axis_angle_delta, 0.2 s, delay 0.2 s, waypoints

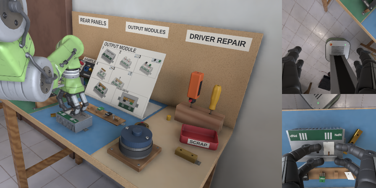R 423 -203 838, 0 0 -100, 61 79 0, 29, tips 18 -23 131, 18 22 131, -18 19 130, -18 -19 130. L 351 167 1024, 0 0 -100, 0 -100 0, 126, tips 18 74 147, 18 -74 147, -18 -74 147, -18 74 147. Base. Camera -291 -418 1227, 92 -7 -38, -4 -100 9

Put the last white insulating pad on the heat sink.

right position: 0.5 -0.1 2.9; rotation: -0.01 0.01 1.00 6.5; gripper: 2.7; thumb: 0.0 0.1 0.0; index: 0.0 0.0 0.0; middle: 0.0 0.1 0.0; ring: 0.0 -0.1 0.0
left position: 0.0 -0.1 0.0; rotation: -0.05 -1.00 0.00 0.1
base: 0.0 0.0 0.0
